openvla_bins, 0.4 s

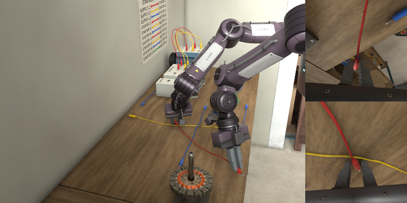R 104 88 1322, -4 54 84, -99 11 -12, 21. L 263 201 927, 22 97 9, 89 -24 39, 11. Base. Camera 667, -5 -90 -43

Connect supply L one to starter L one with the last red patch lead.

129 129 127 128 128 128 48 128 128 128 128 128 128 0 128 128 128
